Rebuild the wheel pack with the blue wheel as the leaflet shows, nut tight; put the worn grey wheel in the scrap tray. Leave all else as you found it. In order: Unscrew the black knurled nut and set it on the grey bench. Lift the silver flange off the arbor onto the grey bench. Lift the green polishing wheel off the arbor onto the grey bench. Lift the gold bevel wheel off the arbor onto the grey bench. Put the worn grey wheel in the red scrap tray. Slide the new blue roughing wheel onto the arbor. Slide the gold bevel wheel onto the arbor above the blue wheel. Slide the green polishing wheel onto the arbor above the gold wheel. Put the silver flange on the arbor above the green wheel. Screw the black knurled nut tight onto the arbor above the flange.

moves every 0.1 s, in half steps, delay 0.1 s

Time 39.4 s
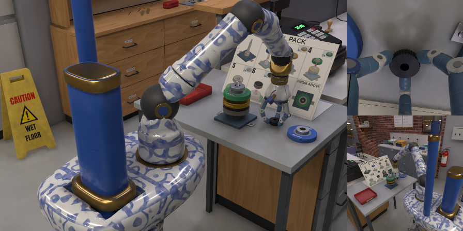C527 R590681584500600500449500586035t500473646i523512646m479512646e549572531

R499504501500500500500
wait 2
Rt500508497i490494496m509495496
R500498500t500499500i499500500m501500500
R500492500i501500500m499500500
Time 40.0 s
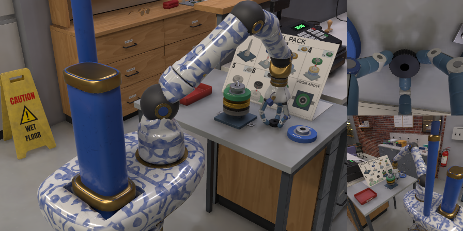C527 R590682584500600500449500586035t500473646i523512646m479512646e550573531

R500486500t500499500i501501500m499501500
R500470500t500499500i501501500m498501500
R499452501t500498500i502501500
R496424501t500491500i507505500m491505500
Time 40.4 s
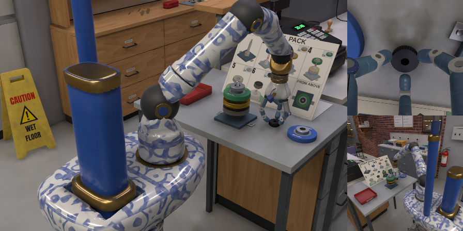C527 R590679585500600500449500586039t500471646i525513646m477513646e549571530

R490398504t500489500i510506500m488507500
R477382507
R462380515i505503500
R442386522i502502500
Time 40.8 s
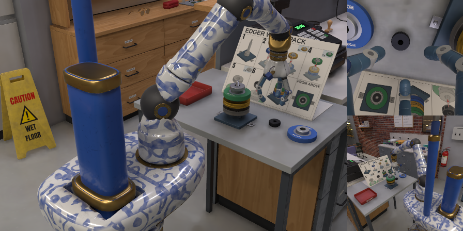C527 R587655586501600500449500586062t500460646i534519646m466519646e540563527

R422398527
R403426536
R393456540
R403496536
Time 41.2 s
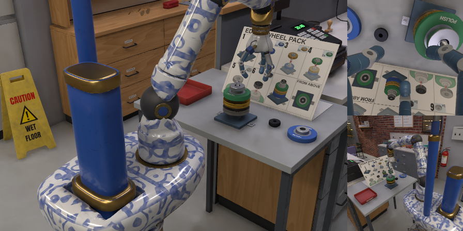C527 R569636592501600500449500586065t500459646i535520646m465520646e526553526

R429532526
R460556515
R486564505e522510507
R497550500
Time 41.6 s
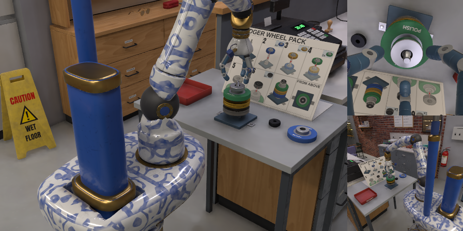C527 R556644596500600499449501586065t500459646i535520646m465520646e521551529

R500530500t500502500i498499500m502499500
R500514500t500504500i496497500m504498500
Rt500504500
Rt500504500i496498500m504498500
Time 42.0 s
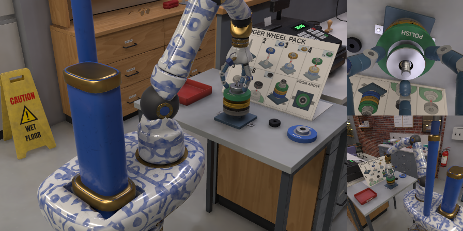C527 R556650596500600500449500586062t500461646i534520646m466519646e524553530

Rt500504500i496498500m504498500
Rt500504500i496498500
Rt500500501i499499500m500499500
Rt500506499i491495497m508495498
Rt500514495i480489492m519489493
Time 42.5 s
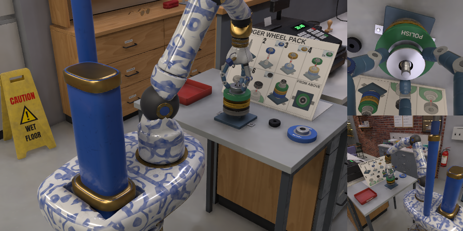C527 R556650596500600500449500586050t500467647i529517646m471516646e524553530

Rt500520492i473485487m525486488
Rt500517493i477487489m522488490
Rt500514495i479488492m519489492
Rt500513495i481489492
Rt500512496i481489493m518490493
Rm517491493
hold
hold
R501498499
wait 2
R501486499
R501472499
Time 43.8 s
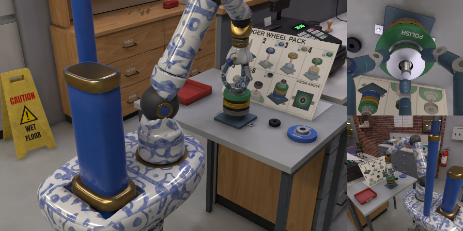C527 R556650596500600500449500586048t500468646i529516646m472516646e524553530

R501456499
R502444496t500512496i482490493
R510438478
R521446452
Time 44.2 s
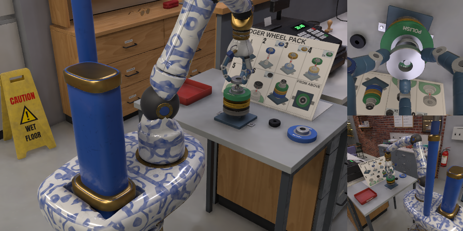C527 R556641596500600500449500586048t500468646i529516646m472516646e521551528

R534476421
R543510405
R543546407
R537574418
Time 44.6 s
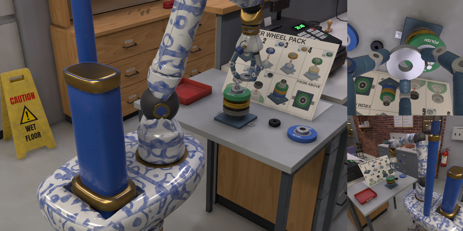C527 R562635584500600500449500586048t500468646i529516646m472516646e514548521

R529596436
R522608453
R514614468
R508616479e568534501
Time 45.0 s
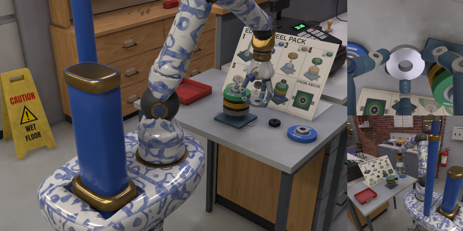C527 R570656567499600500449500586048t500468646i529516646m472516646e521550518

R503600489
R500582497
R499556501
R499534501
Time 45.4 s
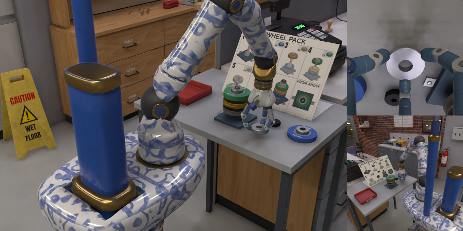C527 R572678564499600500449500586048t500468646i529516646m472516646e534557520

R500514500
hold
hold
Rt500509497i486493495m513493495
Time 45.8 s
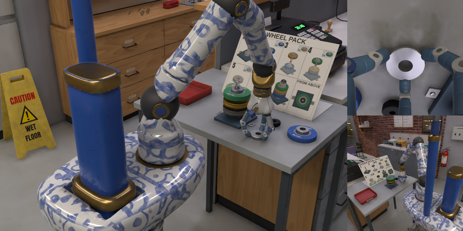C527 R571682564500600500449500586048t500468646i529516646m472516646e537559521

R500496500t500503499i495497499m504498499
R500492500t500499500i501500500m499500500
R500486500t500499500i501501500m499501500
R500474500t500499500
R499462501
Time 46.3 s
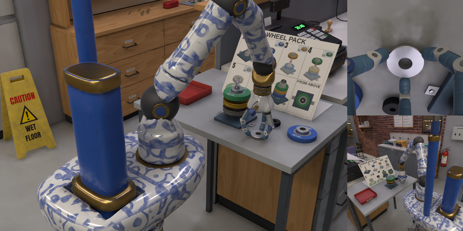C527 R571680564500600500449500586052t500466646i530517646m471516646e536558521

R499440501t500499500i501501500m499501500
R497416506t500499500
R494400514500500500500m498501500
R489390523t500499501m499501501
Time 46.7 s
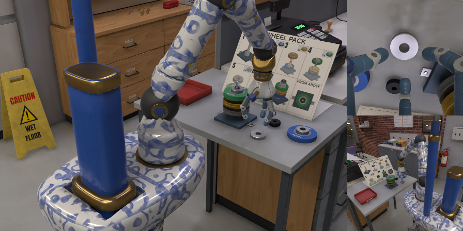C527 R571665565501600500449500586053t500465646i531518646m470517646e528553519

R482390537
R478394550
R470408565
R465422577
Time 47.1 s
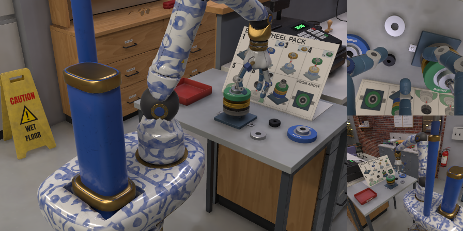C527 R567642573501600500449501586055t500464647i531518646m469518647e515548519

R461448589
R460476593
R466516576
R478550550
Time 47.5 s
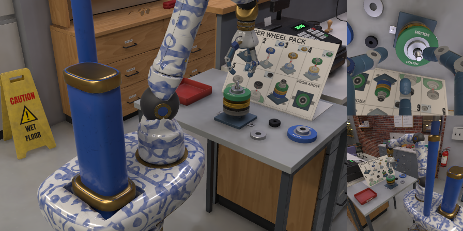C527 R558634592501600499449501586055t500464647i531518646m469518647e516549524

R489574526
R497580508
R500564500
R499540499t500503500i498499500m503498500e520508501
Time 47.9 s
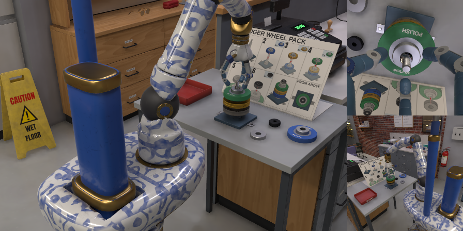C527 R556649596500600499449500586055t500464647i531518646m469518647e523553529

R499520499t500506500i496498500m504497500
Rm504497500
Rt500506500i496498500m505497500
Ri496498500m505497500
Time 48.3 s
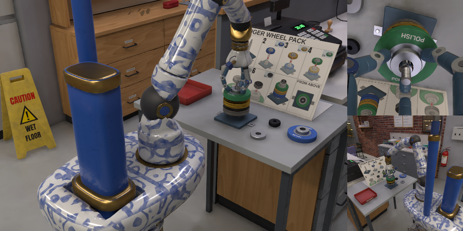C527 R556653596500600500449500586046t500470647i528516646m473516647e526554530

Ri496498500
Rt500504499i496498499m505497499
Rt500511496i488493495m513492494
Rt500516494i482489492m519489491
Rt500513495i485491494m516491493
Rt500511496i487493495m513492494
Rt500509497i489493496m512493495
Ri489494496m511493495
R500496500t500508497i490494497
R500476500m510494496
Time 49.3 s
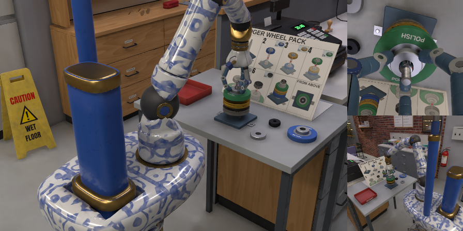C527 R556653596500600500449500586039t500474647i525515646m476514646e525554530

R500452500i491494496
R500424500
R496406501t500507497i491495496m509494496
R474410507
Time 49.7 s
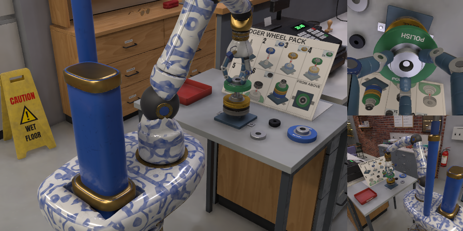C527 R556641596500600500449500586039t500474647i525515646m476514646e522552528

R450434516
R421472526t500510496i488494495m512493495
R402508532t500511496i487493495m514492494
R402546529i486492495
